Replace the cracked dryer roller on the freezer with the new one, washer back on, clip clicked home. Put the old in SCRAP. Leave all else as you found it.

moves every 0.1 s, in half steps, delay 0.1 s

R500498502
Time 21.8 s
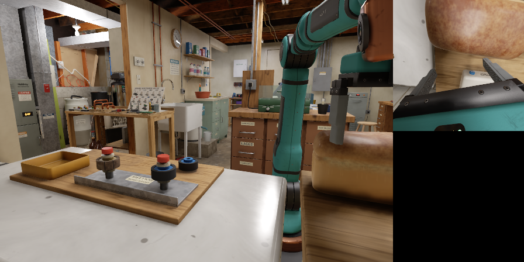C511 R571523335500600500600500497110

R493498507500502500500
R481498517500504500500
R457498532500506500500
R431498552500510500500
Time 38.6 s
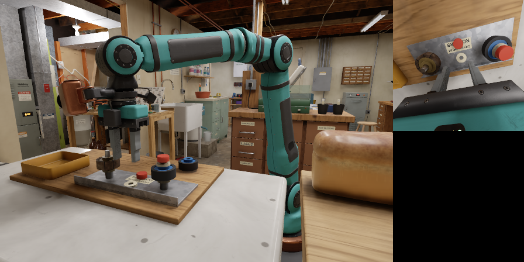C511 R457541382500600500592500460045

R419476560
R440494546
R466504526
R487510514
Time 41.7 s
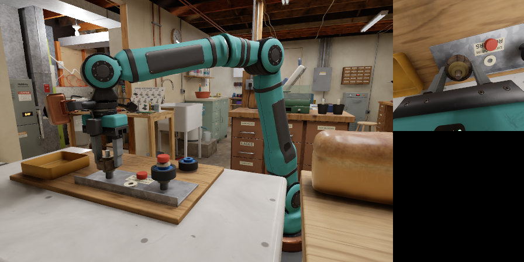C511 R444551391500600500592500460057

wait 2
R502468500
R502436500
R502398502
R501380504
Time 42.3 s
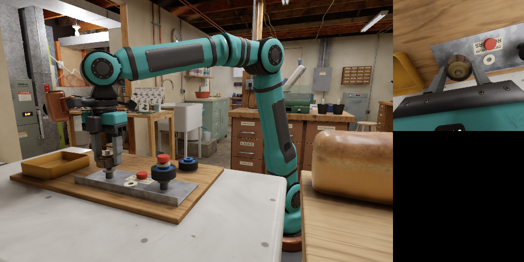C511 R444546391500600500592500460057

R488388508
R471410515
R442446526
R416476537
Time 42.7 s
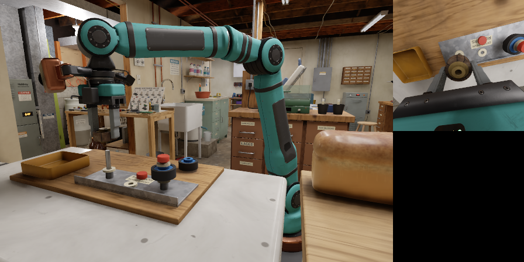C511 R441530392500600500592500461057

R391504546
R376524552
R369540554
R369548554
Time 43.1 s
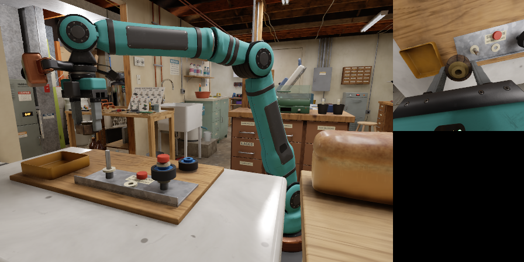C511 R424530399501600499592499460057

R374558553
R383564549
R407566541
R431560532
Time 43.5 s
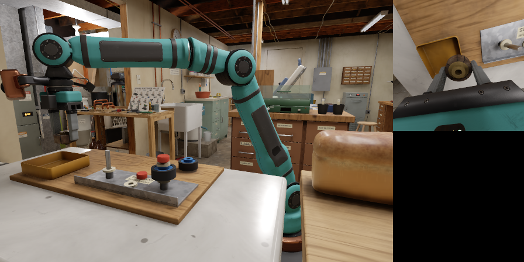C511 R405540407501600499592499460057

R462544519
R482528511
hold
hold
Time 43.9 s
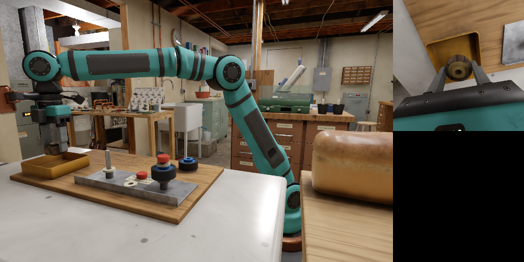C511 R398547409501600500592499460057

R502500502
hold
hold
hold
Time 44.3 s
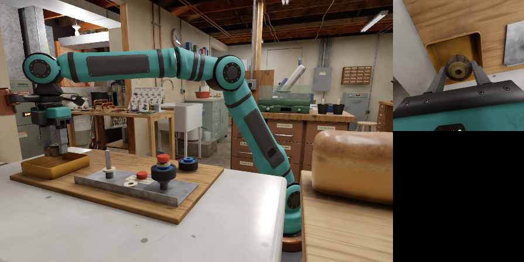C511 R397548410500600500592500460057

R502504502
R500516502
R500530502
R500540502
R502542500
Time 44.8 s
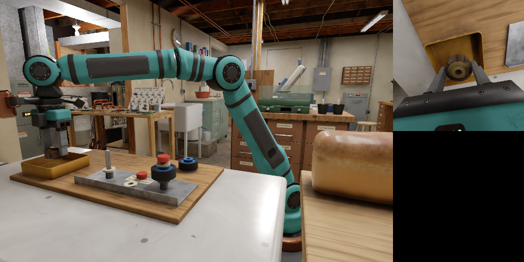C511 R397550410500600500592500460057

R502536500
R502526500
R502514502
hold
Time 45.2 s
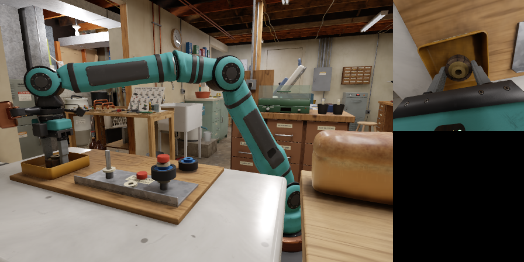C511 R397557410500600500592499460057

hold
hold
R502498502500500500515
hold
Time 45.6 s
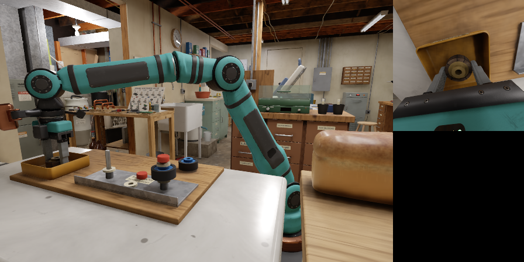C511 R397558410500600500592500460057

hold
hold
R502494500
R502482500
R504468501
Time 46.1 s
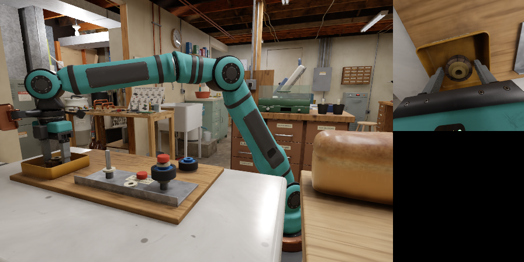C511 R397558410500600500592499460072

R506454501
R514446503
R538446501
R567452503
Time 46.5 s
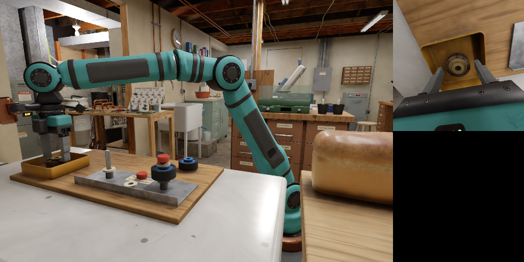C511 R398552410500600500592499460072

R602458501
R626466502
R642476501
R648482502
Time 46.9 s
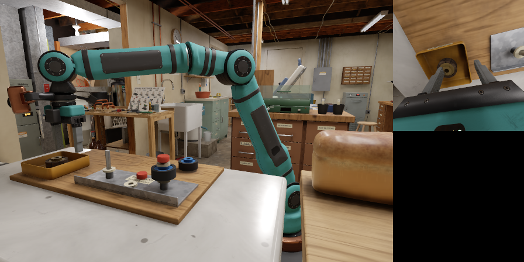C511 R410546410500600500592500460072

R650488502
R652494503500500500506
R653498501
R652502503
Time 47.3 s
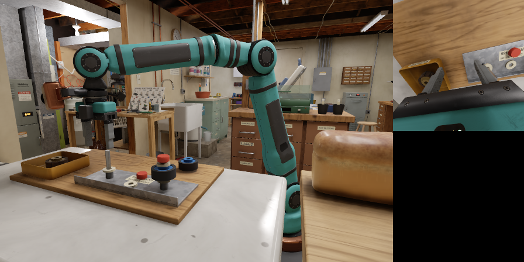C511 R436544409500600500592500461078

R653504501
R650506502
R653508501
R650510502
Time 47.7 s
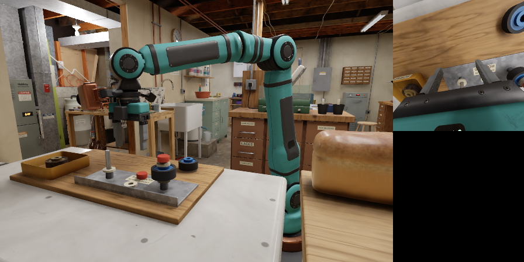C511 R456545409500600500592500461078

R650510502
R646512502
R634512501
R614512502
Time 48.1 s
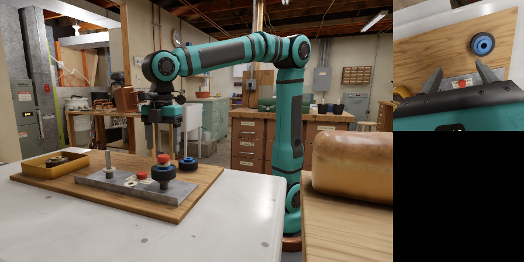C511 R480547409500600500592500461078

R579510503
R549508501
R522508502
R510506500
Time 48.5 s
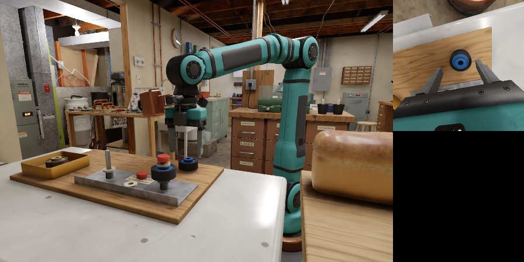C511 R494549409500600500592500461078

hold
hold
R502498502
hold
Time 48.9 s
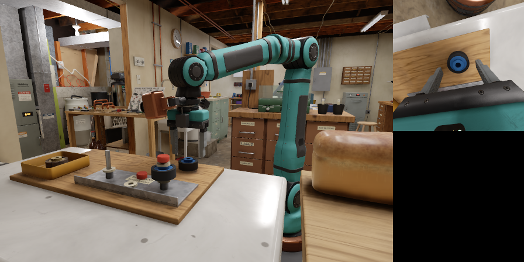C511 R495550409500600500592500461078

hold
R502504500
R500512500
R500524500
R500532500
R502534500
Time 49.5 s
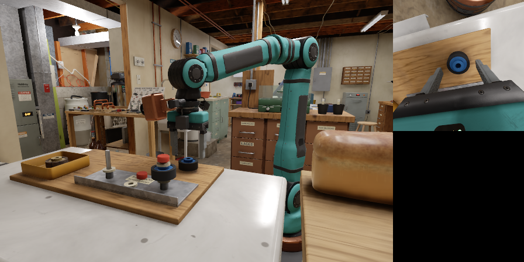C511 R495552409500600500592500461078

R502532500
R504524503
R504514503
hold
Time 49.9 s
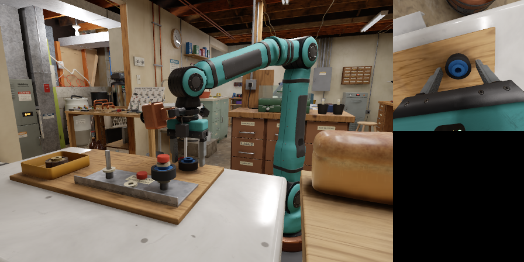C511 R495558409500600500592500461078

hold
hold
R502498502500500500460
R502498502500500500460
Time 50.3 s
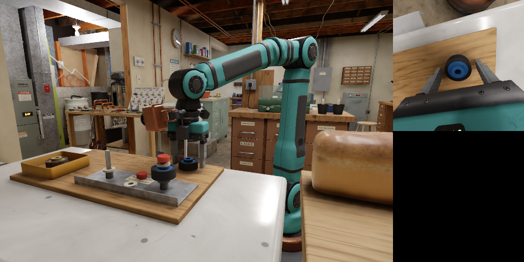C511 R495559409500600500592500461076

R502498502500500500460
R500498500500500500490
R500498500500500500490
R502498500500500500490
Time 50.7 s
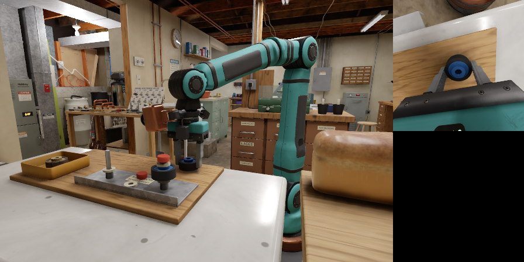C511 R495559409500600500592500461057

R502498502
hold
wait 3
R488488498
R473476491
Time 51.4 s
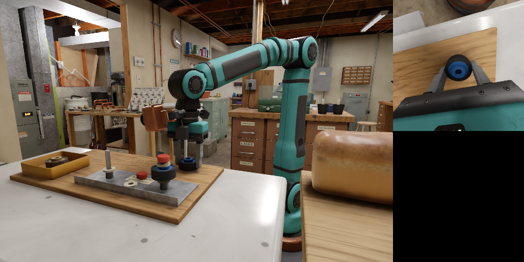C511 R495559409500600500592500461057

R447460482
R422450473
R401442467
R387436462
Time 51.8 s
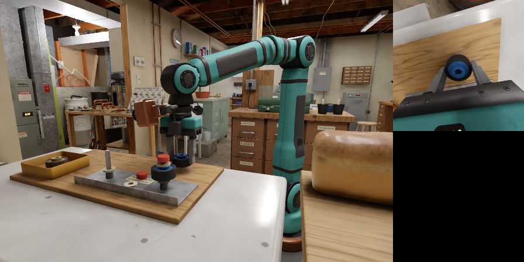C511 R489554407501600500592500460057

R383434461
R381434461
R379438460
R379444460
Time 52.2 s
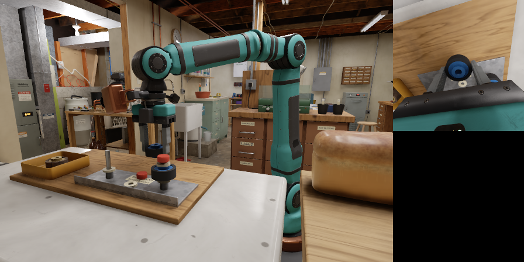C511 R468543400501600500592499460057

R383454461
R393464463
R414476471
R437486480
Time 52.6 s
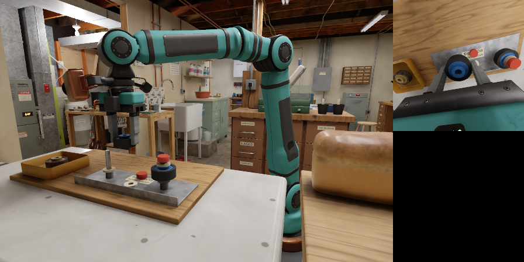C511 R452537394501600500592499460057

R465494489
R484498497
R496502499
hold
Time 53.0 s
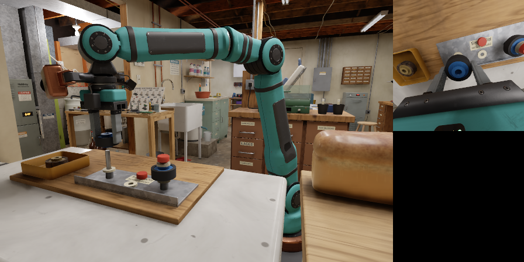C511 R444536391501600500592500461057

R502502502
hold
hold
hold
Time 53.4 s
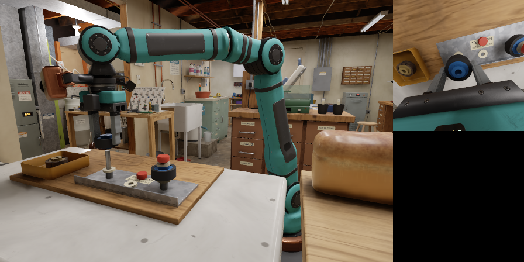C511 R444537391500600500592500461057

R502500500
R502504500
R502512500
R502518502
R502524502
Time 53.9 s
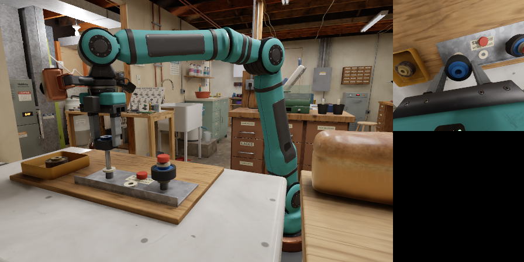C511 R444538391500600500592500461057

R502530502
R502536502
R504538503
R504536503
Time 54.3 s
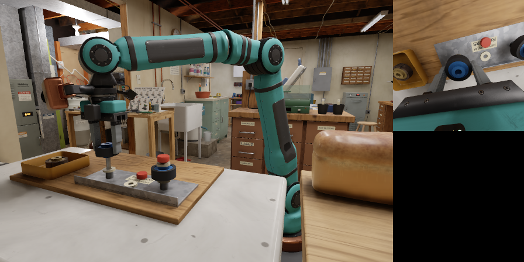C511 R443544391501600500592500461057

R504534503
R502528502
R502522502
R502516502
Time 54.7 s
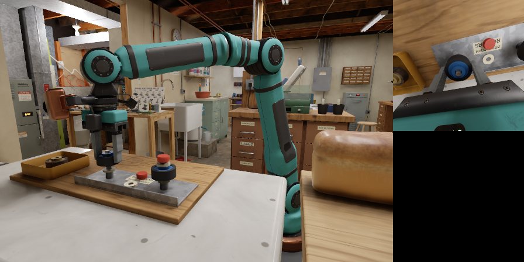C511 R443549391500600500592500461057

hold
R502502500
hold
R502498502
hold
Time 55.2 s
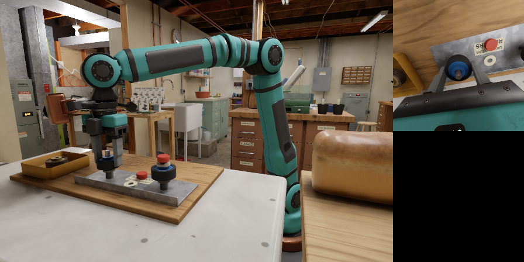C511 R444551391500600500592500461057

hold
R502498502500500500515
hold
hold
hold
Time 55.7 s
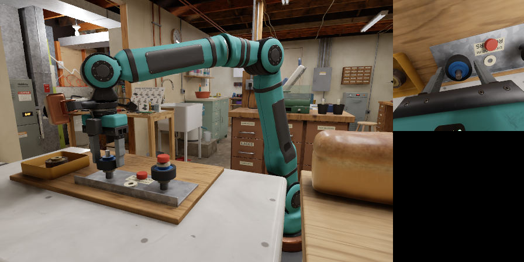C511 R443551391501600500592500461072

R504482501
R506456499
R516432493
R530420483
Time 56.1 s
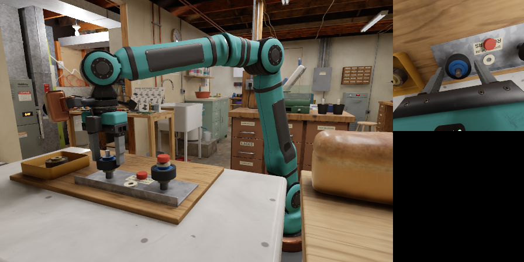C511 R444546391500600500592500461072

R544432472500500502478
R561456461
R570490454
R572524453
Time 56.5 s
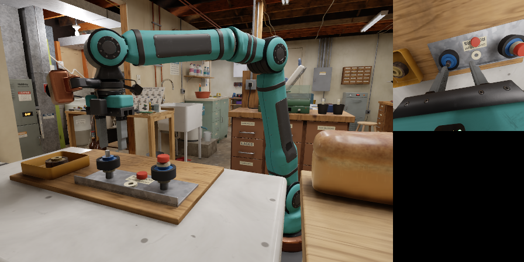C511 R450539386500600500592500461050

R565552458
R551572467
R537572479
R520558492
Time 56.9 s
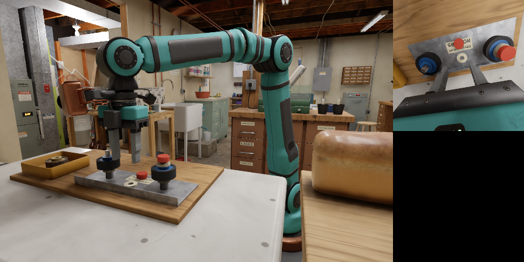C511 R460546380500600500592501461050

R511536498
R504518501
R502508500
hold
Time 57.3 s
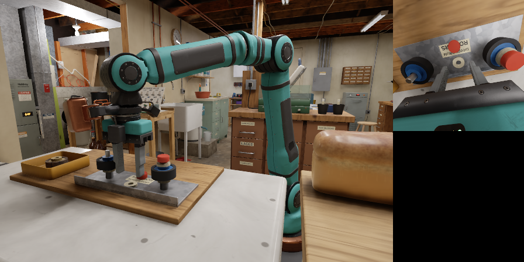C511 R461553379500600500592500460050

hold
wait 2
R502508502
R502518502
R502530502
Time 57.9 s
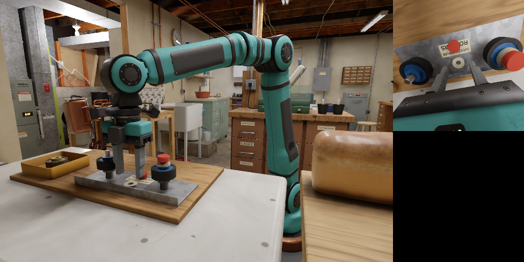C511 R461554379500600500592500461050

R502532502
R504526503
R502516500
hold
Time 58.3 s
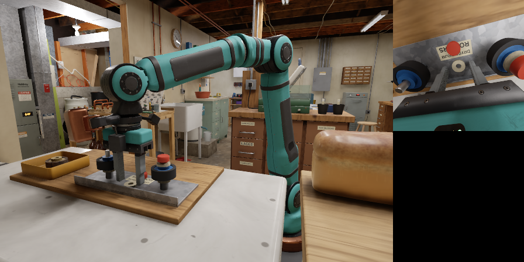C511 R461559379500600500592500461050

R502500500
hold
R502498502500500500460
R502498502500500500460
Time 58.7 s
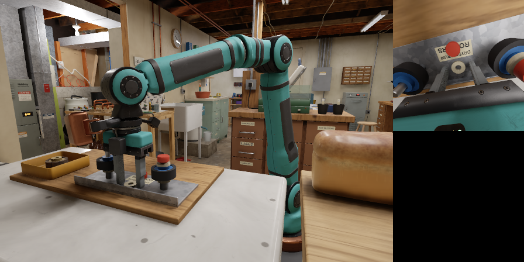C511 R461560379500600500592500461050

R502498502500500500460
R502498502500500500490
R502498502500500500490
R502498502500500500490
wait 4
R499468504
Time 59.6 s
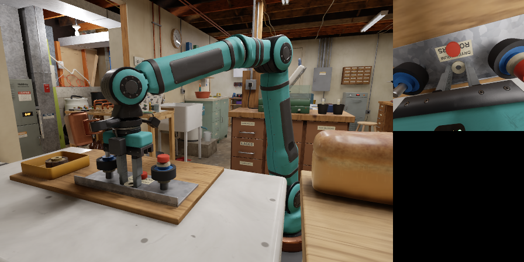C511 R461560379500600500592500461030

R492438509
R473404523
R450390537
R429394553
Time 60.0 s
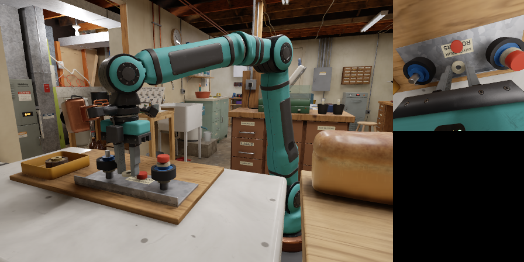C511 R459551380500600500592500461030

R417410561
R424440557
R440468546
R464492528
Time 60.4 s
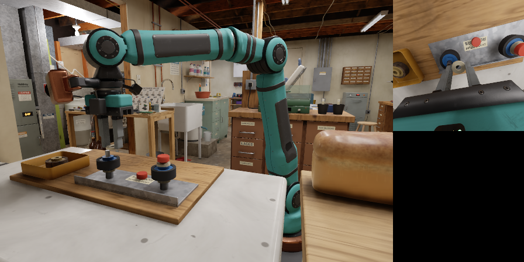C511 R447538389500600500592500460030

R483506515
R495510505
R499508504
R502504502
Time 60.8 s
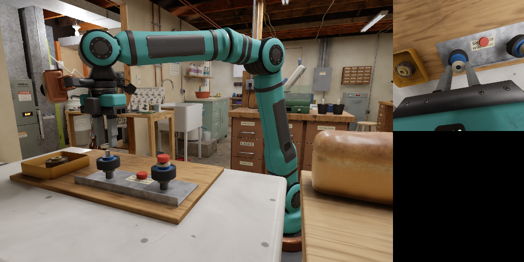C511 R444539391500600500592500461030

hold
hold
hold
R502502500
R502506500
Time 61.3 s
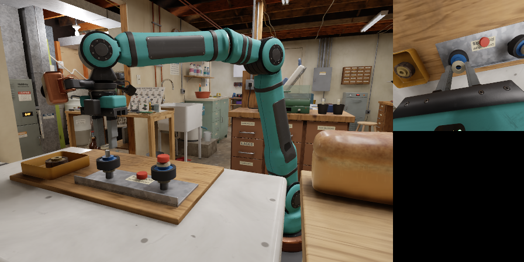C511 R443539391500600500592500461030

R502514500
R502520502
R502522502
R502522502
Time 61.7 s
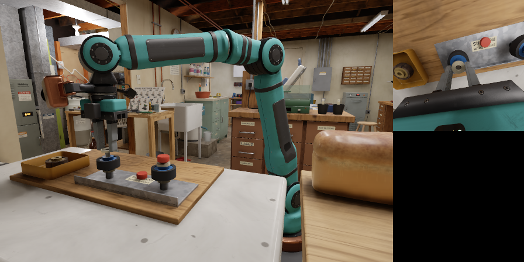C511 R443542391500600500592500461030

R502516502
R502512502
hold
hold
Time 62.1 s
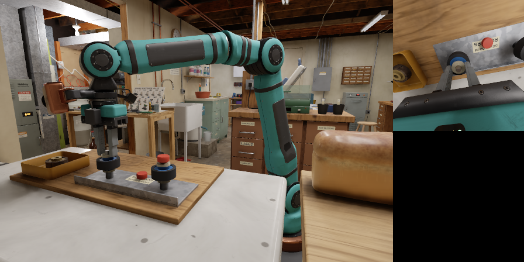C511 R443545391500600500592500461030

hold
R502498500500500500515
hold
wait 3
R504498503
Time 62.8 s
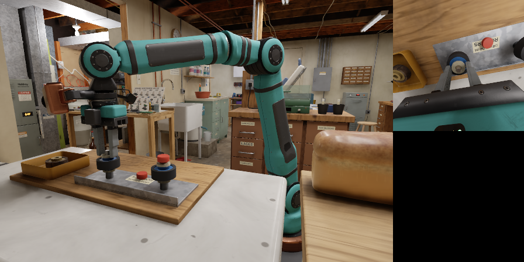C511 R443545391500600500592500461045

R508484502
R518462501
R535450499
R557454499
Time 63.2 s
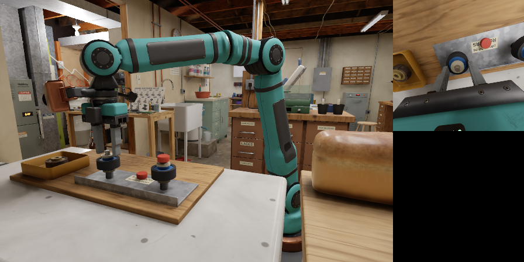C511 R445542391500600500592500461045

R576480496
R589514495
R589546493
R580570495
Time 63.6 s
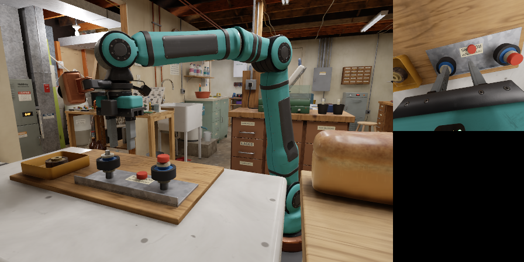C511 R457542390500600500592500461045

R564572496
R543558498
R524538501
R512520500
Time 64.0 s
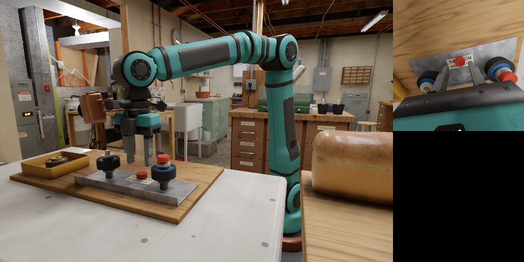C511 R465552389500600500592500461045

R506510501
hold
hold
hold
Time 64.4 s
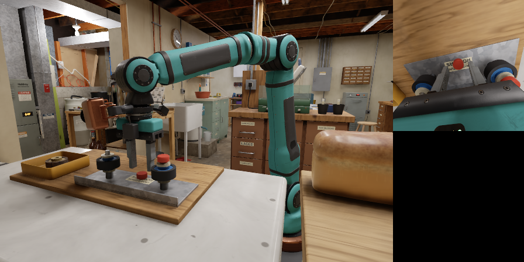C511 R466554389500600500592500461045

hold
R502506502
R502514502
R502526502
R502530502
R502526500
